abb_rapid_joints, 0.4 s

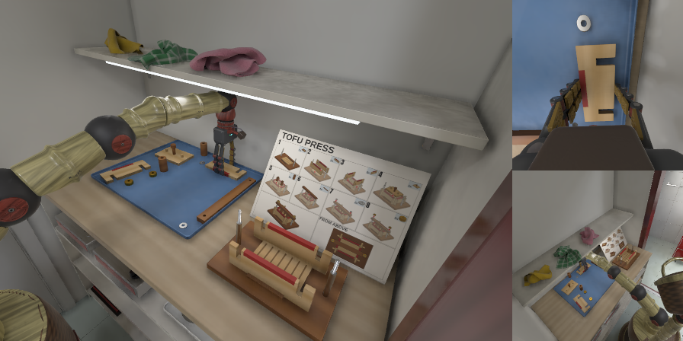R joints -7 56 9 28 0 87 -93, 850 103 26, -1 0 -100, 98 18 -1, 69. Torso joints 19. Base. Camera 278 -572 554, 64 56 -52, 69 -72 6
MoveAbsJ [-7.1,56.0,9.1,28.1,-0.1,86.8,-93.3], vmax, fine, tool0;
g_MoveTo 68.8;
Set_torso [18.6];
Set_base [0.0,0.0,0.0];

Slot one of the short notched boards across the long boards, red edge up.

MoveAbsJ [-6.7,33.7,25.1,46.1,1.2,60.7,-94.2], vmax, fine, tool0;
g_MoveTo 59.6;
Set_base [0.1,0.0,0.0];
